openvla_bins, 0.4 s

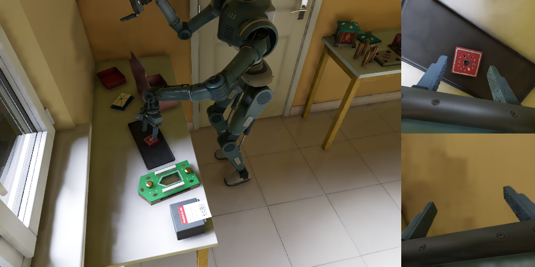R -415 -628 1488, -87 47 -16, -18 -60 -78, 110. L -245 -3 1416, -17 79 59, -69 -52 50, 66. Base. Camera 1100, 0 -69 -73

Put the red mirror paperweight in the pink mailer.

128 128 128 128 128 128 255 128 149 149 129 126 128 154 128 128 128
